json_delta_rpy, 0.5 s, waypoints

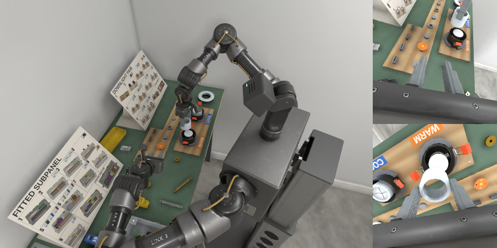R 469 -122 128, 0 0 -100, -4 100 0, 55. L 449 145 161, 30 -78 -54, -93 -36 0, 30. Base. Camera 5 557 1024, 37 -55 -75, -84 -54 -2

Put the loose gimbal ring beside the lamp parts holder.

{"right": {"position": {"x": 88.6, "y": -47.3, "z": 4.1}, "rotation": {"roll": -0.1, "pitch": -0.1, "yaw": -46.5}, "grip": 0.41}, "left": {"position": {"x": 0.4, "y": -0.2, "z": -0.2}}}
